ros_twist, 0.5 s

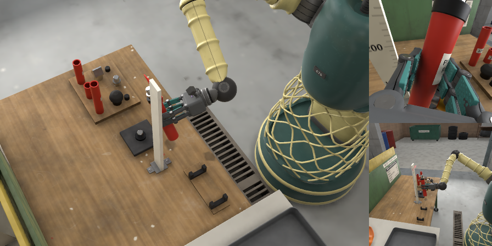R 825 -167 182, 90 -33 -28, -40 -87 -27, 41. Base. Camera 1371 641 1577, -35 -44 -83, -80 60 2

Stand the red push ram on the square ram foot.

twist: {linear: {x: 0.088, y: -0.101, z: 0.001}, angular: {x: -0.54, y: -0.28, z: 0.33}}
gripper: {position: 0.031}
cmd_vel: {linear: {x: 0.000, y: 0.000}, angular: {z: 0.000}}
